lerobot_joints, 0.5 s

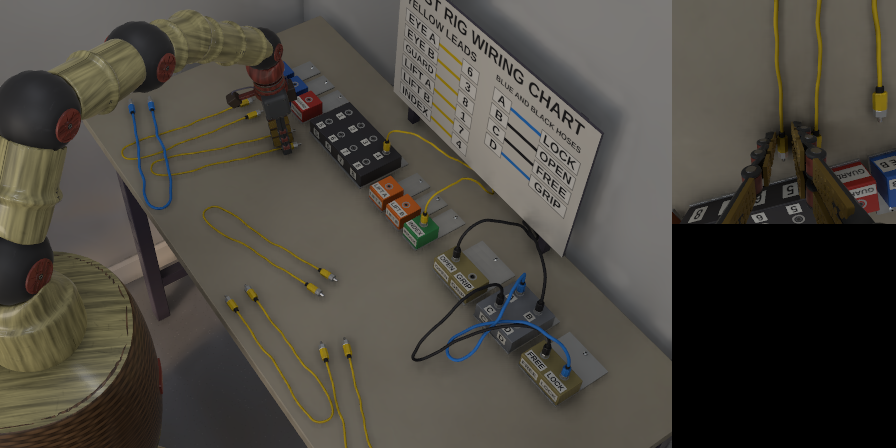R joints -52 37 60 34 -7 44 50, 497 559 23, 13 3 -99, -13 99 1, 20. Torso joints 312. Base. Camera 354 -866 1502, 11 62 -78, 99 -17 1
{"j1.pos": -52.0, "j2.pos": 36.5, "j3.pos": 59.8, "j4.pos": 34.0, "j5.pos": -7.3, "j6.pos": 43.7, "j7.pos": 49.7, "grip.pos": 15, "t1.pos": 312.4, "forward.pos": 0.0, "left.pos": 0.0, "turn_left.pos": 0.0}

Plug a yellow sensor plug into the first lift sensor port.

{"j1.pos": -52.1, "j2.pos": 36.6, "j3.pos": 59.9, "j4.pos": 34.0, "j5.pos": -7.9, "j6.pos": 43.6, "j7.pos": 50.1, "grip.pos": 0, "t1.pos": 312.3, "forward.pos": 0.1, "left.pos": 0.0, "turn_left.pos": 0.0}
